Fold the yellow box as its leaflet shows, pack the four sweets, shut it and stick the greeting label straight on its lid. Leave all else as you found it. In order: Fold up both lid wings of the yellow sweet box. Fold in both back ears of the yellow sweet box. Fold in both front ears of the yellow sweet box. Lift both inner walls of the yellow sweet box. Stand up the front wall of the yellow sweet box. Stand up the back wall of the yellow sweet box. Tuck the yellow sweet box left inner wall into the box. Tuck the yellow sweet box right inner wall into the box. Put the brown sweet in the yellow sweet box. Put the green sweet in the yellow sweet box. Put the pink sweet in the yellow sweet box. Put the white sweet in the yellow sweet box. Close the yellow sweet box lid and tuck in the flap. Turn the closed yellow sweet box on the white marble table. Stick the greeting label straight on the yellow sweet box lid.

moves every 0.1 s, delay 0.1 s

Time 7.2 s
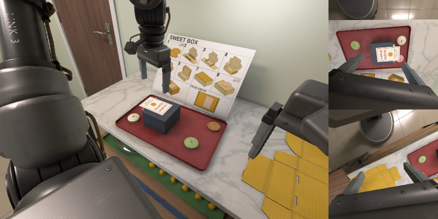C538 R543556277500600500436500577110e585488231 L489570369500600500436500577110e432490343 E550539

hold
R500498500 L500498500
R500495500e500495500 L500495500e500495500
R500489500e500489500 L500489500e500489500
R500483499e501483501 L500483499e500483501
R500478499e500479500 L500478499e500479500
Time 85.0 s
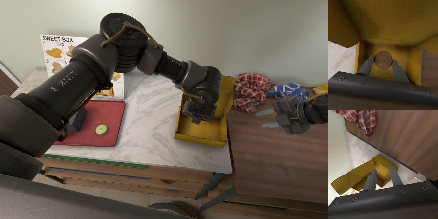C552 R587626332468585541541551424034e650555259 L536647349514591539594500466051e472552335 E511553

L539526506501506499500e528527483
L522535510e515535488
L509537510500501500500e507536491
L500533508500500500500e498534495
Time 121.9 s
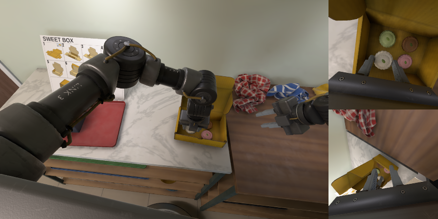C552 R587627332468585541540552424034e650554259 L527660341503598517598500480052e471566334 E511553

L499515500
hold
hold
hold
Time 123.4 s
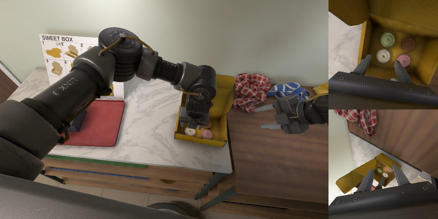C552 R584623333466582546532556423061e650554258 L525651342505598519598499480066e469560336 E511553

R461467507510524519500 L454480514511499491500
R457473512509520516500 L446496514508499489500
R454478520509515512500 L449506513503499488500
R452485527509509506500 L460519510500500490500
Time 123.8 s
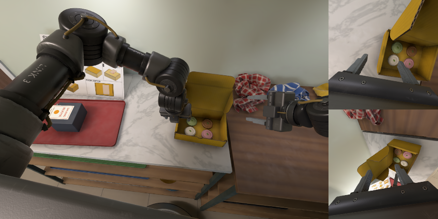C552 R569612336465567565495568427064e649556260 L509644347517594531598489481085e449552342 E511553

R452489531509505501500e467501556 L474528506499500494500
R454492531509502498500e461499555 L488530503500500497500
R455492530509502498500 L496526501500500499500
R455492530508502498500 L500517499
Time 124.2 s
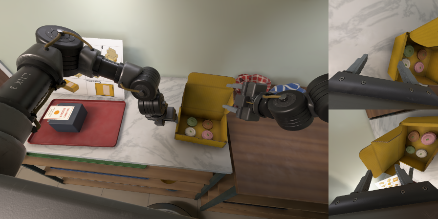C552 R551608348469558575489576436064e638557280 L500654349525592530596480481085e430561342 E511553

R453491532508503497500
R453493534508503497500 L499512499
R457495532508503497500e449499537
R472496521
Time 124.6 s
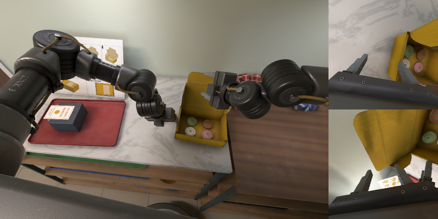C552 R533605360474551582489583445064e620558299 L501655349528591531596477482085e427564342 E511553

hold
hold
hold
hold
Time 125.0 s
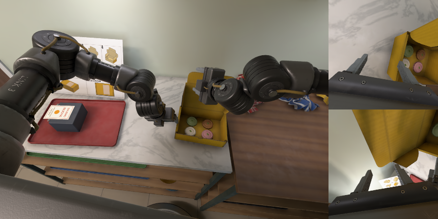C552 R528604363475548584490585448064e611557306 L500655350528591531595477482085e427564343 E511553

hold
hold
R501502504
hold
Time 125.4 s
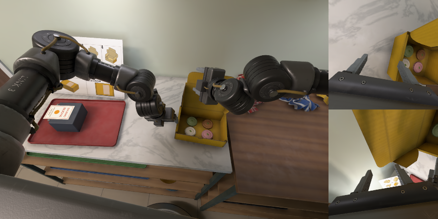C552 R528604363475549584490585448064e611557305 L500655349528591531595477482085e427564342 E511553

hold
hold
R503507511
R505513521
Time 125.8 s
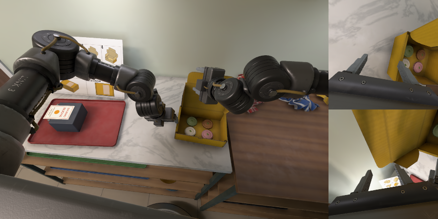C552 R528604364475548584490585448064e611557305 L500655349528591531595477482085e426564342 E511553

R507517527
R506516525500500500460
R504516514500500500460
R501516502500500500460e502509498
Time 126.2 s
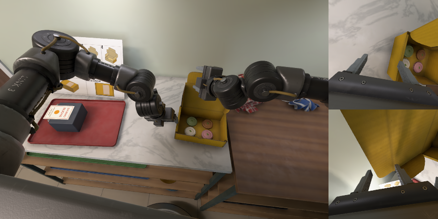C552 R530610373476549584490585448064e612563304 L500655349528591531596477482085e426564342 E511553

R499516493500500501460e502509497
R499520490500499500460
R499528491500497500464
R500522499501497501540
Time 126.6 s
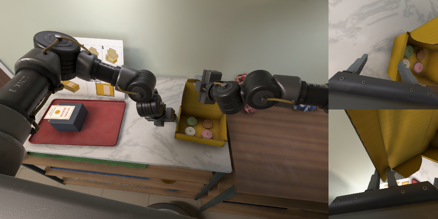C552 R530614371475547585490586449010e614566304 L501655351528591532596477482085e427565344 E511553

R501504505502497501540
R501496504501498501540
R501488500502497501539
R499483493504495502500
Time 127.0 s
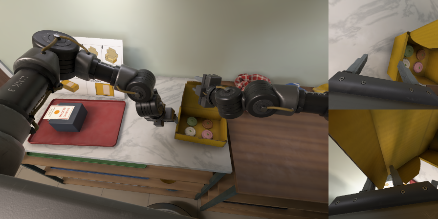C552 R529615371472545585490587451042e615569301 L500655350528591531596477482085e427564343 E511553

R497475483507491503500
R496468477509489504500e523497483
R498459484510488504500e523491483
R500456499510488504500e518485487
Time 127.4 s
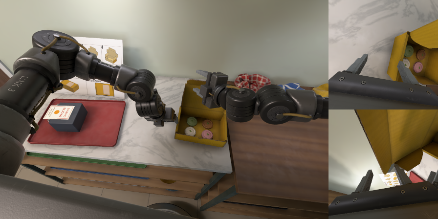C552 R528604363461535585492591459060e621567297 L500655349528591531596477482085e426564342 E511553

R503466519510488504500e513489490
R506482531508489503500e508498493
R506495526505492502500e504502496
hold
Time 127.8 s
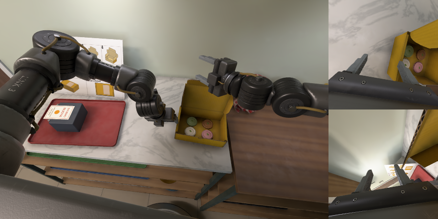C552 R529593370447524581494595469060e627563293 L500655349528591531596477482085e427564342 E511553

hold
hold
hold
R499509495501499500500
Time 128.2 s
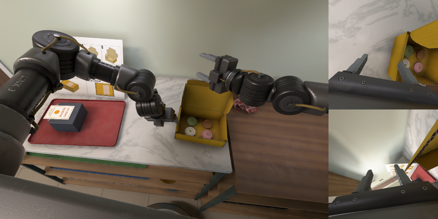C552 R530593371445522581494595470060e627564292 L500655350528591531596477482085e427564343 E511553

R497517488503498500500
R496520480506495500500
R496516476508494501500
R496516476508494500500
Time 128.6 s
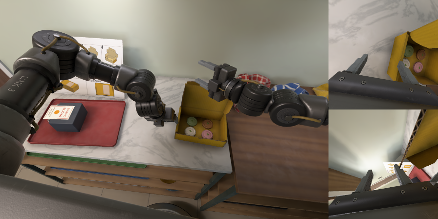C552 R528597365442518579495597475060e628570290 L500655349528591531596477482085e426564342 E511553

R496519478507495500500
R497524484501499500500
R499527489494502500500e496513498
R500523497487505501500e497497505
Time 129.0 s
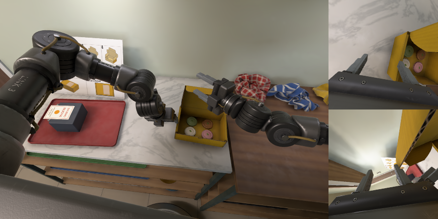C552 R527604357438513578496598480059e629580285 L500655350528591531596477482085e427564343 E511553

R501516503482506501500
R501511507479507501500
R501509507479506500500
R501509506479506500500
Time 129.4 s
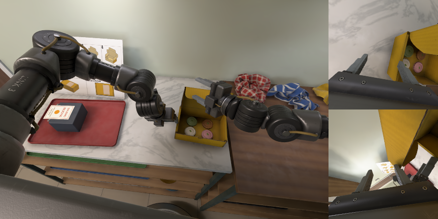C552 R527609357444530578492591459059e628576288 L500655350528591531596477482085e427564343 E511553

R501509506479506500500
R501509506479506499500
R501509505479505499500e483460520
R501509505478505499500
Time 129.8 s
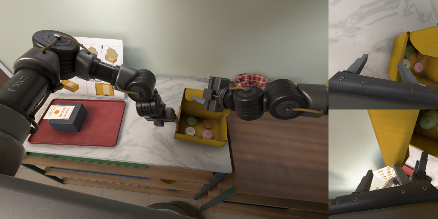C552 R527612359450550571488577437060e624562295 L500655350528591531596477482085e427564343 E511553

R501510504478505499500
R501511503478504498500
R501511502478503498500
R501511502478503498500
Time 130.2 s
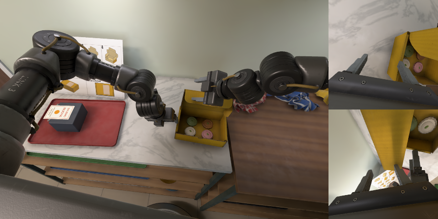C552 R527615359455569557484557419060e617550301 L500655350528591531596477482085e427564343 E511553

R501511501479503499500
R500512499479503499500
R500512498480502500500e481491510
R500509499486501500500e486493507
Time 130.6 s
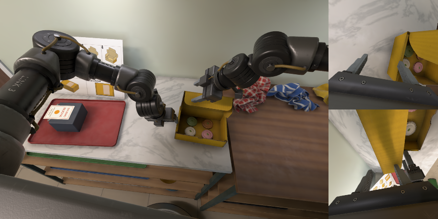C552 R527618359458583537481532407060e610544306 L500655350528591531596477482085e427564343 E511553

Re494498503
hold
hold
R498507492502499499476
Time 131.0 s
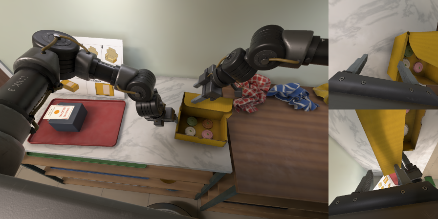C552 R527619358458586530481524405060e607542307 L500655350528591531596477482085e427564343 E511553

R497512483505499499500
R496516478507499499500
R496518480509500499500
R496521482510500498500
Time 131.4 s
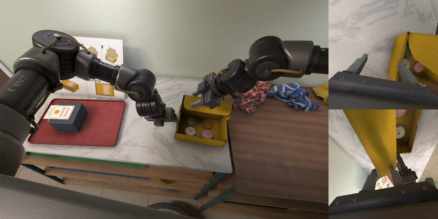C552 R526622352459584535481530406036e609545306 L500655350528591531596477482085e427564343 E511553

R497522484511500498500
R497523486511499498500
R497524487511500498500
R497525488511500498500e498527499
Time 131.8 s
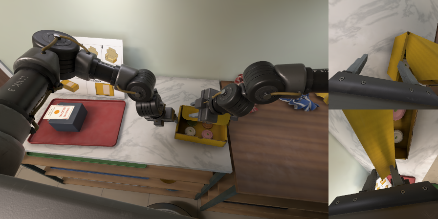C552 R524630345461580546483543411036e610552306 L500655350528591531596477482085e427564343 E511553

R498526489511500498500
R498527492510500498500
R499528494508500498500
R500529496502502496500
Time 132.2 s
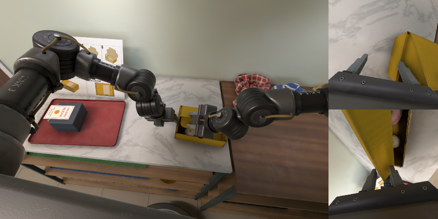C552 R523639340463574556484555418037e610563305 L500655350528591531596477482085e427564343 E511553

R500529497496504495500
R500520500489504496500
R500510501483503498500e482484512
R500503503480502500500e488477511
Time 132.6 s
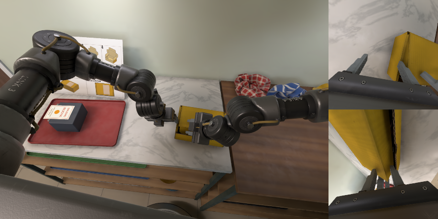C552 R523648338469580552484549414037e606569307 L500655350528591531596477482085e427564343 E511553

R500504502478501501500
R500506502478501501500
R500507502479501501500
R500508502479501502500
